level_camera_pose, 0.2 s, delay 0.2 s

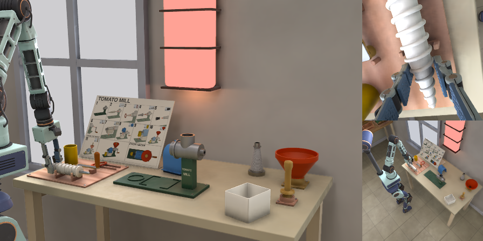R -517 532 1738, 8 98 16, -47 18 -86, 37. Base. Camera 573, 0 20 98, 100 1 0
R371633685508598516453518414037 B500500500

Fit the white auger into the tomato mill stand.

R371630685508598516453518414019
